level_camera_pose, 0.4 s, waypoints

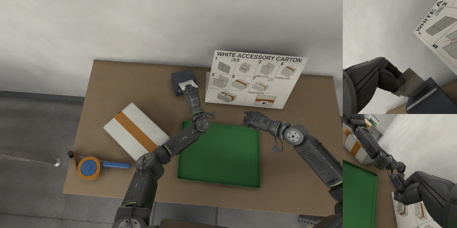R 323 878 251, -28 94 20, -77 -34 54, 0, tips 12 34 104, 18 42 106, 3 41 105, -10 42 102, -23 75 92. L 91 923 445, -22 58 79, 15 82 -56, 0, tips 14 -37 102, 18 -44 106, 4 -44 104, -10 -36 99, -23 -40 92. Base. Camera 1066, 0 95 32, 100 0 0
R581719313472594520423466554000t500500500i500500500m500500500r500500500l500500500 L523731361478558579515582444000t500500500i500500500m500500500r500500500l500500500 B500500500

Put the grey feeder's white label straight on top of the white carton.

Rt501504498i500498499m500500499l501500500 L524720356478557579515582445000t504471481i497526485m501510494r500499500
